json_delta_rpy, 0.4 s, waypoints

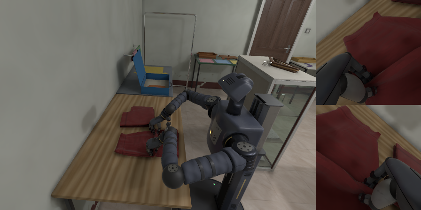R 470 -219 799, 1 8 -100, 100 3 2, 11, tips 16 24 125, 22 49 125, 4 52 126, -13 47 122, -28 49 109. L 476 -33 799, 0 -9 -100, -99 11 -1, 8, tips 15 -28 125, 21 -49 125, 4 -52 126, -13 -48 121, -27 -49 109. Base. Camera 466 778 1607, -1 -87 -50, -100 -1 4

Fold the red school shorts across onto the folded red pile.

{"right": {"position": {"x": -1.1, "y": -0.1, "z": -4.4}, "rotation": {"roll": 0.0, "pitch": 0.5, "yaw": 0.0}, "grip": 0.00, "thumb": {"thumb_x": 4.4, "thumb_y": 47.1, "thumb_z": -21.0}, "index": {"index_x": -3.3, "index_y": -23.0, "index_z": -12.4}, "middle": {"middle_x": 0.9, "middle_y": -11.4, "middle_z": -6.8}, "ring": {"ring_x": 0.1, "ring_y": 0.4, "ring_z": -0.1}, "little": {"little_x": -0.2, "little_y": 0.7, "little_z": 0.0}}, "left": {"position": {"x": -0.6, "y": 0.8, "z": -5.2}, "rotation": {"roll": 0.1, "pitch": 0.3, "yaw": 0.1}, "grip": 0.00, "thumb": {"thumb_x": 5.0, "thumb_y": -46.3, "thumb_z": -22.1}, "index": {"index_x": -3.3, "index_y": 21.7, "index_z": -10.9}, "middle": {"middle_x": 1.1, "middle_y": 10.0, "middle_z": -6.0}, "ring": {"ring_x": 0.2, "ring_y": 0.4, "ring_z": -0.3}, "little": {"little_x": 0.0, "little_y": -0.4, "little_z": 0.5}}, "base": {"forward": -0.1, "left": 0.0, "turn_left": 0.0}}
